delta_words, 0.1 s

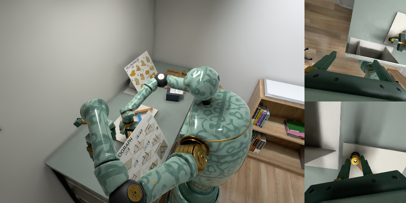R -140 879 725, 0 100 0, -100 0 6, 30. L -192 592 424, 0 100 0, 43 0 90, 110. Base. Camera 937, 0 63 78, 100 -1 0

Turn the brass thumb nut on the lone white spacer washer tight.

R left 1 down 1 ccw 3 open 1 L right 0 B500500500
